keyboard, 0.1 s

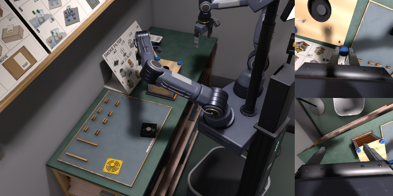R 246 1018 1482, 0 100 0, -69 0 -73, 110. L -87 1149 1410, 0 100 0, -21 0 -98, 26. Base. Camera 1345, -5 70 71, 100 7 0

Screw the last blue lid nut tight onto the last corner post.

R> d1 L> d4 f5 w2 q1 x26
